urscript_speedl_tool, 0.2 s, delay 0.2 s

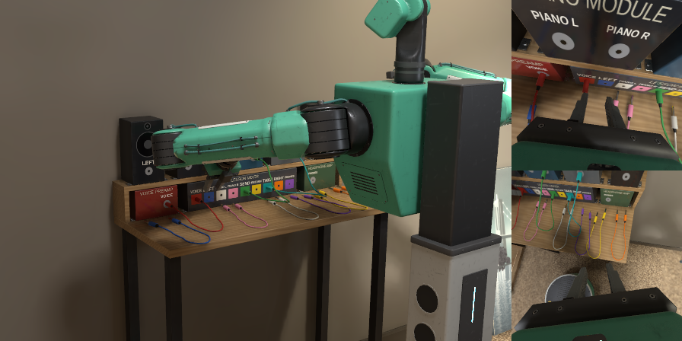R 435 349 2164, -38 88 27, 59 0 81, 37. L -138 542 2130, -35 78 53, 84 1 54, 33. Base. Camera 632, 0 22 97, 100 -1 0

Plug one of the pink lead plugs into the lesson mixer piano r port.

speedl(in_tool([0.000, 0.002, 0.001, 0.00, 0.00, 0.00]), a=5) # right
rq_move(170) # right
speedl(in_tool([-0.003, 0.176, 0.004, -0.14, 0.02, 0.17]), a=5) # left
rq_move(177) # left
set_base([0.000, 0.000, 0.00])
